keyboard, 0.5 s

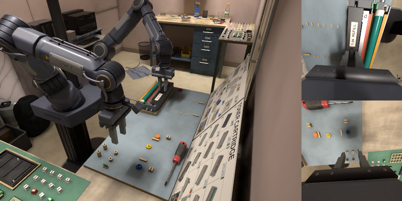R -118 469 497, 0 100 0, -42 0 -91, 40. L 53 542 936, 0 100 -1, -91 0 42, 19. Base. Camera 636, -1 55 83, 100 2 0

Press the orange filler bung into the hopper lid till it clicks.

L> a11 r23 s94 z16
